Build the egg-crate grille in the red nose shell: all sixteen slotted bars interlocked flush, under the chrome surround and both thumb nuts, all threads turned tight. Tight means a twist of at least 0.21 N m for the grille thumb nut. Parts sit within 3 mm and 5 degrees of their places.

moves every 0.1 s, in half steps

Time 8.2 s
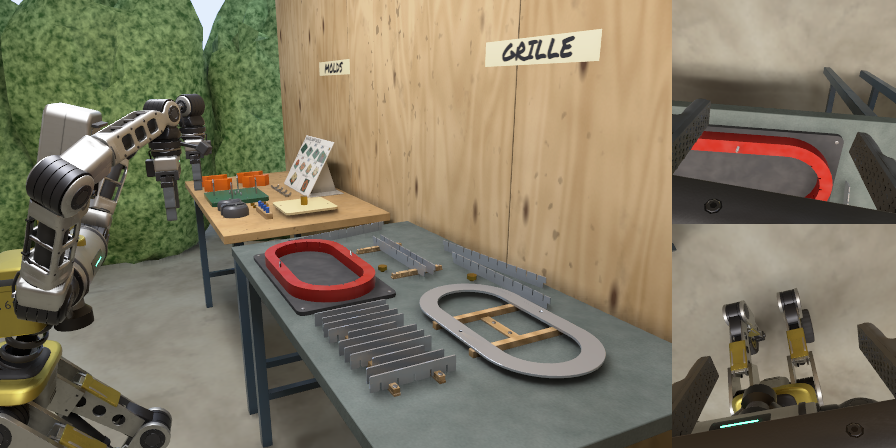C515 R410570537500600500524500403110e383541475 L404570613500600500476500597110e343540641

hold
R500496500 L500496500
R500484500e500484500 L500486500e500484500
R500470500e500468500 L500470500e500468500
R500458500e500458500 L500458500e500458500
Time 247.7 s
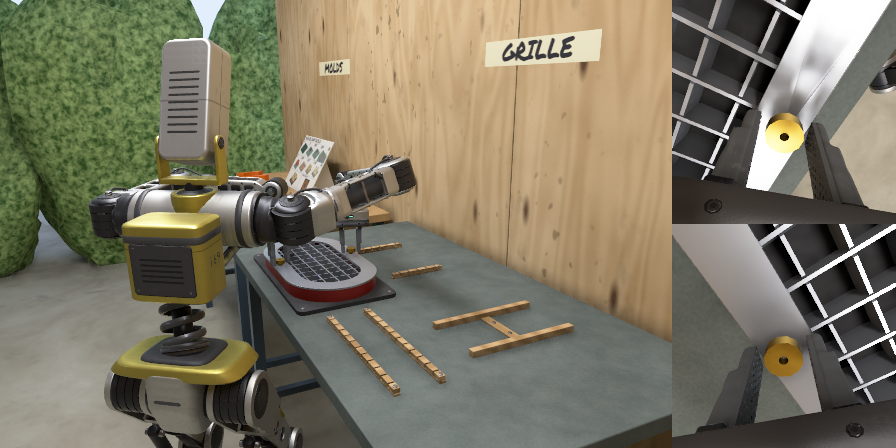C515 R510628632500600500401500483036e538560567 L458629611500600500424500434036e387571621

R500500500500396500500 L500500500500414500500
R500500500500396500500 L500500500500414500500
R500500500500396500500 L500500500500414500500
R500500500500396500500e500502500 L500500500500414500500e500492502
R500500500500396500500 L500500500500414500500
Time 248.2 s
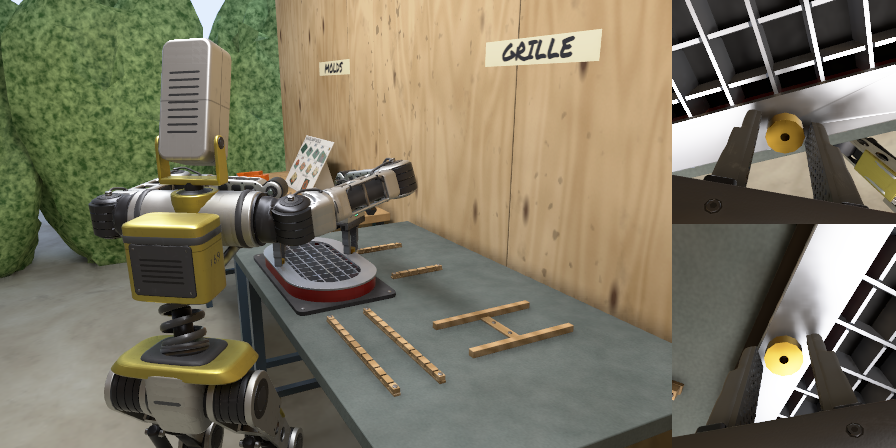C515 R510628632500600500459500409036e538561567 L458629611500600500496500400036e387570621

R498500500500396500500 L500500498500414500500
R500502500500396500500 L500500500500414500500
R500500500500396500500 L500500500500414500500
R500500500498396500500e500500498 L500500500500412500500
R500500500498402500500 L500500500500418500500
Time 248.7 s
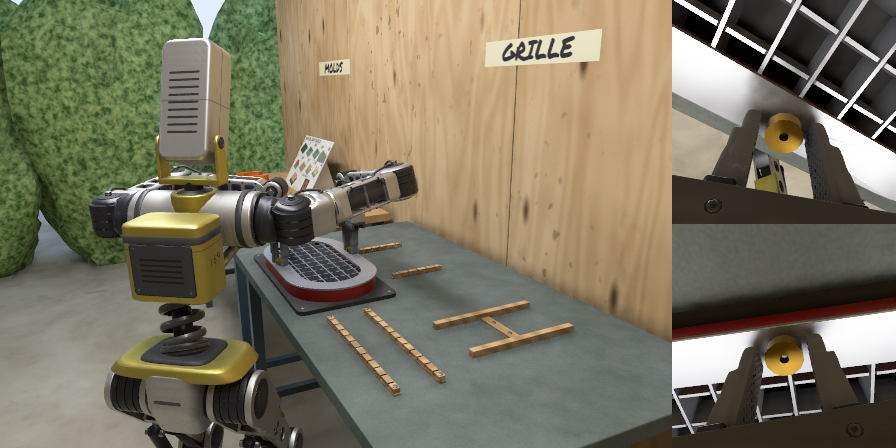C515 R510628632500600500553500415036e539563567 L458629611500600500570500429036e387570621

R500500500500440500500 L500500500500450500500
R500500500500480500500 L500500500500482500500
hold
R500500500500500500494 L500500502500500500494
hold
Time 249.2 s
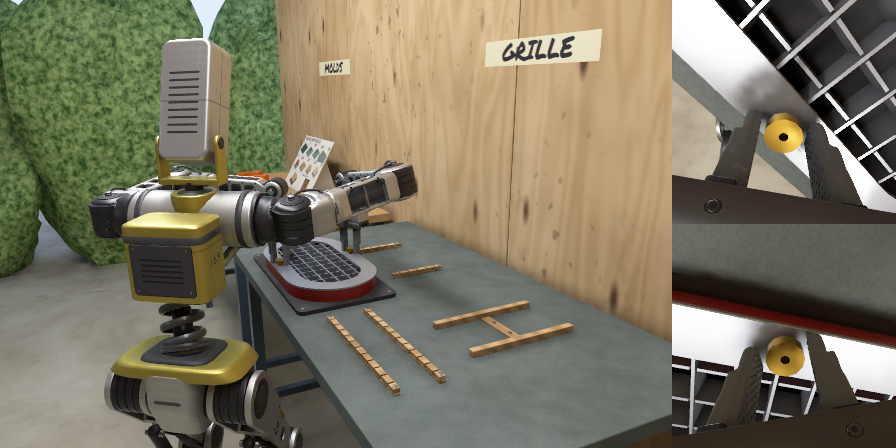C515 R510628632500600500574500433030e539563567 L458629611500600500585500447030e387569621

R500500500500500500494 L500500500500502500494
hold
R500500500500500500494 L500500500500500500494
hold
R500500500500506500500 L500500500500508500500
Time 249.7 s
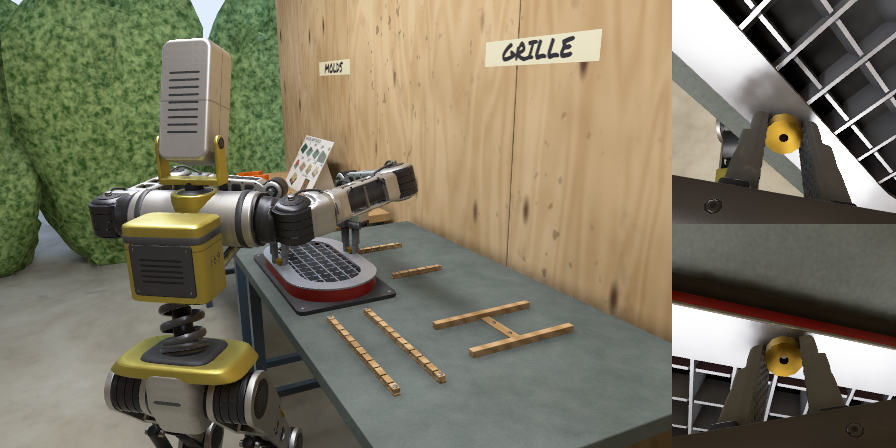C515 R510628632500600500574500433026e539563567 L458629611500600500584500446025e387569621

R500500500500542500500 L500500500500546500500
R500500502500582500500 L500500500500584500500
R500500502500598500500e498492502 L500500500500602500500
R500500500500600500500 L500500500500606500500
R500500500500602500500 L500500500500608500500
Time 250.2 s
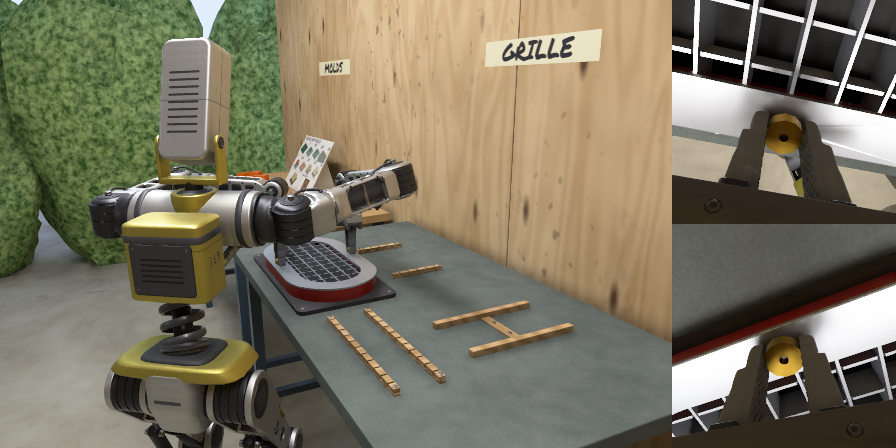C515 R510628632500600500514500401026e539562567 L458629611500600500527500404025e387570621

R500500500500602500500 L500500500500608500500
R500500500502602500500e498490500 L498498500500608500500
R500500500502602500500 L500498502500608500500
R500500500500602500500 L500498502500606500500
R500500500500600500500 L500498502500606500500
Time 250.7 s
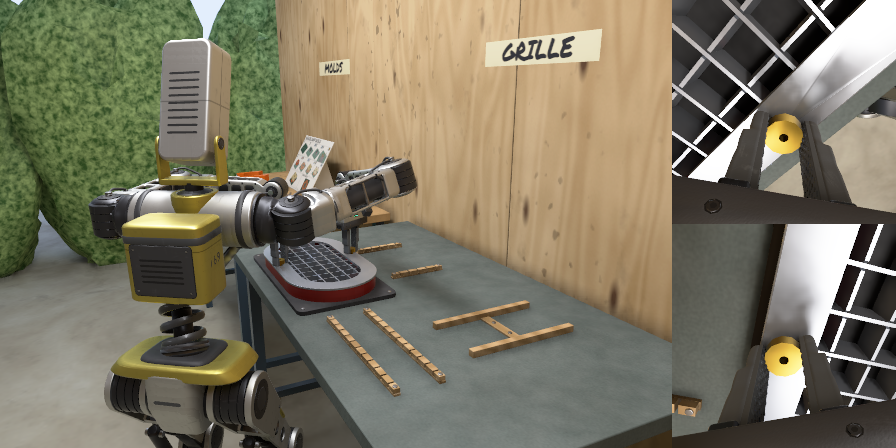C515 R510628632500600500427500432026e538560567 L458629611500600500433500426025e387571621

R500500500500600500500 L500498502500608500500
R500500500500602500500e498488500 L500498502500608500500
R500500500500602500500 L500498502500606500500
R500498500500602500500 L500498502500606500500
R500498500500602500500 L502498502500608500500
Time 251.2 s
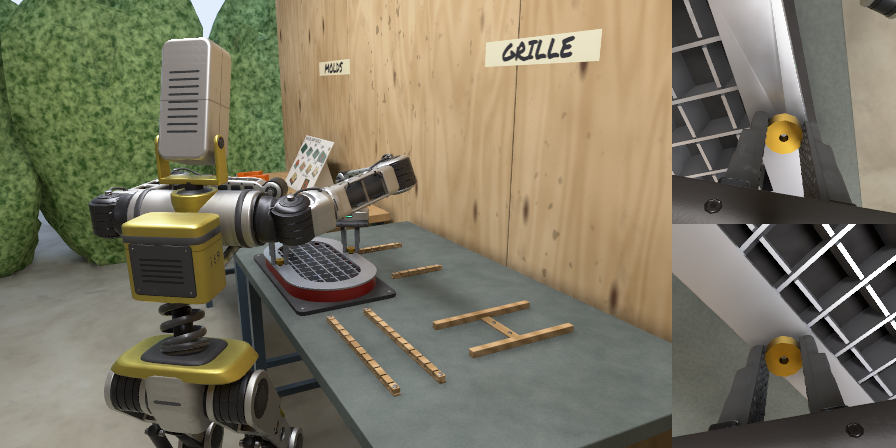C515 R510629632500600500402500520026e538558567 L458629611500600500402500517025e387571621

R500498500500602500500 L502498502500604500500
R498498500500602500500e495488503 L502498502500584500500
R498498500500602500500 L502498502500564500500
R498498500500600500500 L502498502500554500500
R498498500500598500500 L502498502500552500500
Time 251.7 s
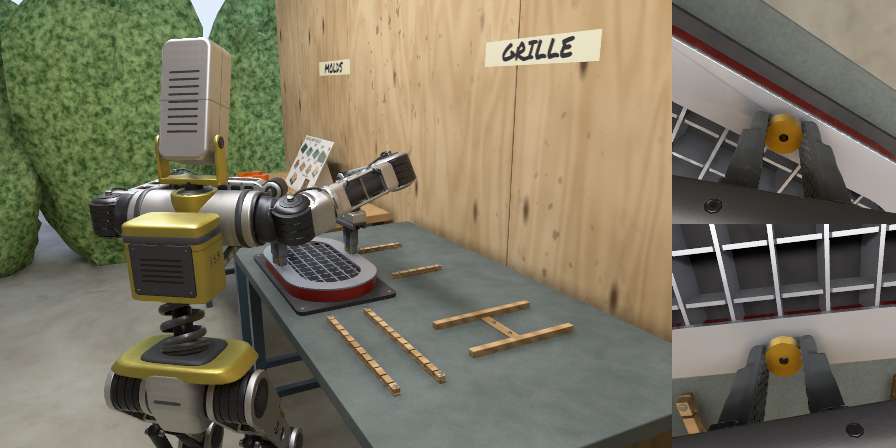C515 R510629632500600500460500592026e537556567 L458629611500600500439500579025e386572621

R500498500500582500500 L502498502500552500500
R500498500500562500500 L502498502500554500500
R500498500500554500500e493486503 L502498500500554500500
R498498500500552500500 L502498500500550500500
R500498500500552500500 L500498500500532500504
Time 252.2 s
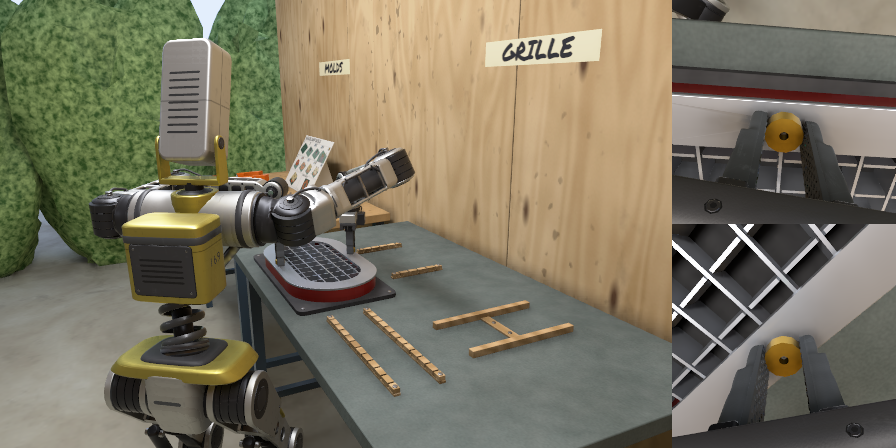C515 R510629632500600500520500598026e536554567 L458629611500600500481500598027e387572621

R500498500500554500500 L500498500500514500500
R500498500500554500500
R500498500500550500500
R500498500500534500504
hold
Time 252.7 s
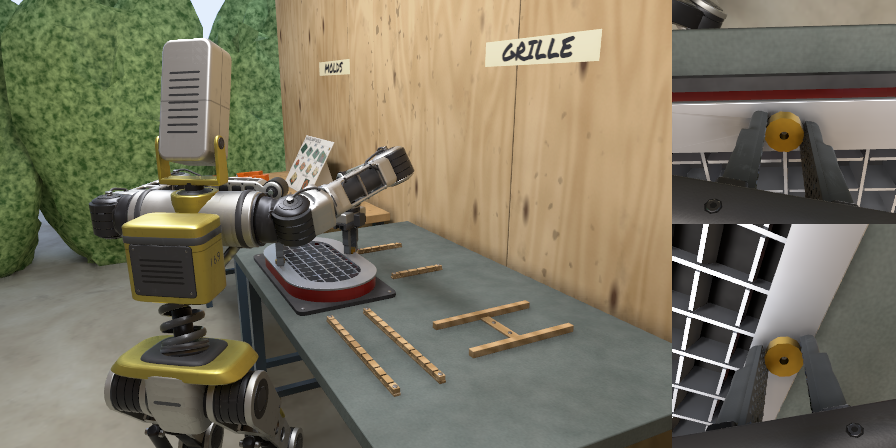C515 R510629632500600500558500581027e536553568 L458629611500600500487500599027e387572621

hold
hold
hold
R500498500500502500513 L500498500500500500513
hold
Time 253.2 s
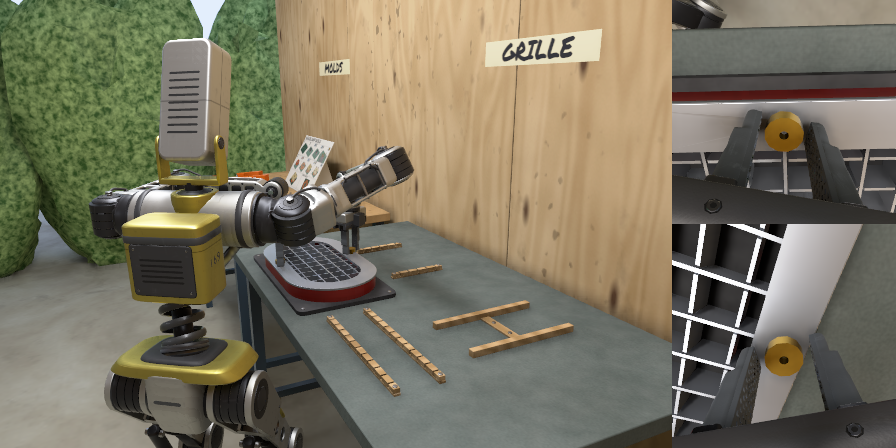C515 R510628632500600500559500581040e536553568 L458628611500600500487500599040e387572621

hold
R500502500
R500494500 L500494500
R500480500 L500480500
R500458500 L500458500
R500438500 L498438500
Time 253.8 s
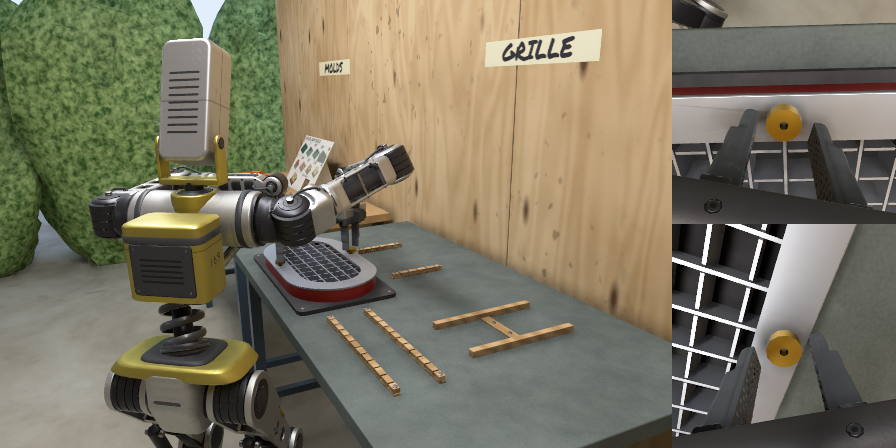C515 R510624632500600500560500580040e536551567 L458624611500600500487500599040e387570621

R500426500 L498426500
R500426500 L500426500
R500438500 L500438500
R500456500 L500456500
R500474500 L500474500
